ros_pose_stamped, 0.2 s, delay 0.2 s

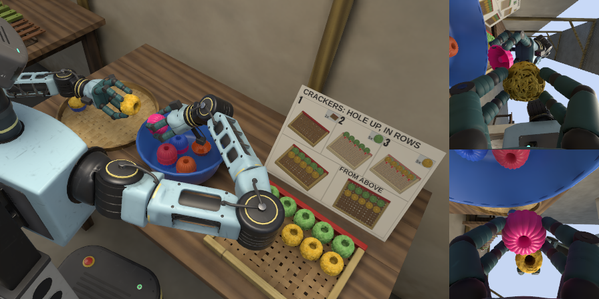R 373 -135 192, 5 79 -61, -100 6 0, 43, tips 19 -30 130, 19 29 131, -19 29 131, -19 -29 131. L 370 -31 231, -6 -99 9, 0 9 100, 39, tips 19 27 131, 19 -28 131, -19 -28 131, -19 29 131. Base. Camera -223 -549 908, 62 22 -75, 40 -91 6
right_pose: {position: {x: 0.3729, y: -0.1349, z: 0.1923}, orientation: {x: -0.614, y: 0.654, z: 0.304, w: 0.320}}
right_gripper: {position: 0.0433}
right_thumb: {thumb_x: 0.0191, thumb_y: -0.0301, thumb_z: 0.1304}
right_index: {index_x: 0.0186, index_y: 0.0294, index_z: 0.1309}
right_middle: {middle_x: -0.0186, middle_y: 0.0290, middle_z: 0.1307}
right_ring: {ring_x: -0.0186, ring_y: -0.0294, ring_z: 0.1307}
left_pose: {position: {x: 0.3704, y: -0.0311, z: 0.2313}, orientation: {x: 0.675, y: -0.020, z: -0.021, w: 0.737}}
left_gripper: {position: 0.0389}
left_thumb: {thumb_x: 0.0190, thumb_y: 0.0270, thumb_z: 0.1305}
left_index: {index_x: 0.0186, index_y: -0.0281, index_z: 0.1308}
left_middle: {middle_x: -0.0186, middle_y: -0.0281, middle_z: 0.1311}
left_ring: {ring_x: -0.0186, ring_y: 0.0287, ring_z: 0.1311}
base: {forward: 0.0000, left: 0.0000, turn_left: 0.000}

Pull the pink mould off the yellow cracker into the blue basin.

right_pose: {position: {x: 0.3796, y: -0.1643, z: 0.1646}, orientation: {x: -0.660, y: 0.702, z: 0.183, w: 0.195}}
right_gripper: {position: 0.0278}
right_thumb: {thumb_x: 0.0186, thumb_y: -0.0217, thumb_z: 0.1287}
right_index: {index_x: 0.0186, index_y: 0.0167, index_z: 0.1282}
right_middle: {middle_x: -0.0186, middle_y: 0.0167, middle_z: 0.1280}
right_ring: {ring_x: -0.0186, ring_y: -0.0170, ring_z: 0.1281}
left_pose: {position: {x: 0.3703, y: -0.0309, z: 0.2314}, orientation: {x: 0.675, y: -0.020, z: -0.021, w: 0.737}}
left_gripper: {position: 0.0245}
left_thumb: {thumb_x: 0.0188, thumb_y: 0.0194, thumb_z: 0.1289}
left_index: {index_x: 0.0186, index_y: -0.0157, index_z: 0.1282}
left_middle: {middle_x: -0.0186, middle_y: -0.0159, middle_z: 0.1284}
left_ring: {ring_x: -0.0186, ring_y: 0.0153, ring_z: 0.1281}
base: {forward: -0.0002, left: 0.0001, turn_left: 0.000}
